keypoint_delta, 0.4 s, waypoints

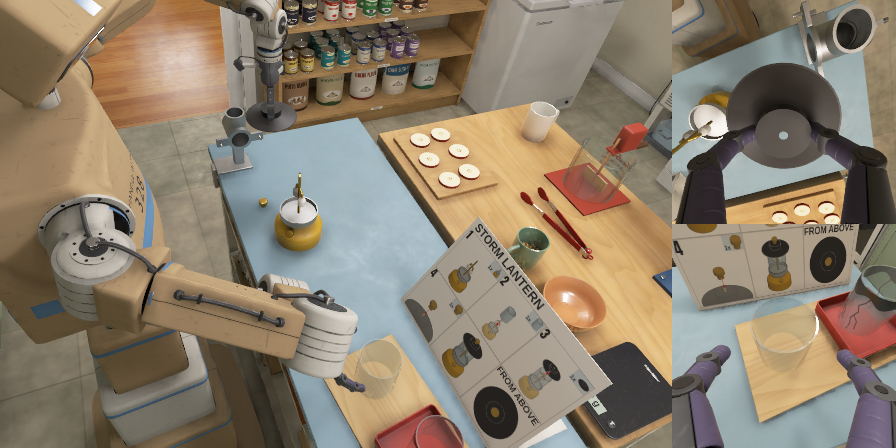R 111 932 473, 76 65 8, 10 1 -99, 112, tips 0 -65 146, 0 64 147. L -112 779 1098, 0 100 0, -9 0 100, 48, tips 0 32 146, 0 -32 146. Base. Camera 1059, 6 74 67, 100 -8 0

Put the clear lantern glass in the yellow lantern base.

R540529505501501492498498501t500500500i500500500 L499500501502500485499500514t500475492i500536487 B500500500
